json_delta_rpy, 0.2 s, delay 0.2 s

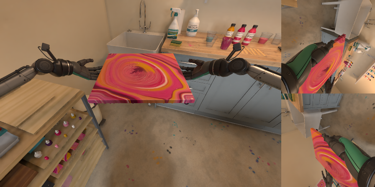R 634 -192 223, 52 84 14, 43 -11 -90, 15, tips 69 88 87, 30 114 118, 5 122 125, -19 114 119, -43 97 103. L 634 188 221, 50 -85 14, -43 -11 89, 16, tips 69 -87 87, 30 -114 118, 6 -122 125, -19 -115 119, -42 -98 103. Base. Head 0 38. Camera 126 0 489, 73 0 -68, 0 -100 0

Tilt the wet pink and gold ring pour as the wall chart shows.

{"right": {"grip": 0.15, "middle": {"middle_x": 0.6, "middle_y": 0.1, "middle_z": 1.7}}, "left": {"grip": 0.15}, "base": {"forward": 6.4, "left": -1.1, "turn_left": 0.1}}
